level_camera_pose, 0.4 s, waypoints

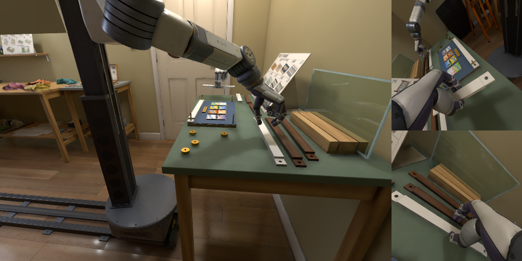R 239 221 571, 0 100 0, 99 0 -13, 31, tips 15 24 124, 23 70 125, 6 70 126, -10 40 66, -22 39 59. L 136 185 1124, 0 100 0, 18 0 98, 21, tips 15 -28 124, 24 -64 125, 6 -65 125, -11 -43 57, -22 -42 51. Base. Camera 1078, -1 40 92, 100 3 0
R560555393500600500599500487031t500500500i500500500m500500500r500500500l500500500 L534546531500600500518500598021t500500500i500500500m500500500r500500500l500500500 B500500500

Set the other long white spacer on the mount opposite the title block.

R560562393500600500599500487030i500501500m500499500r500500499l501500500 L534546531500600500517500598007t502488497i498508498m500506498r500500499
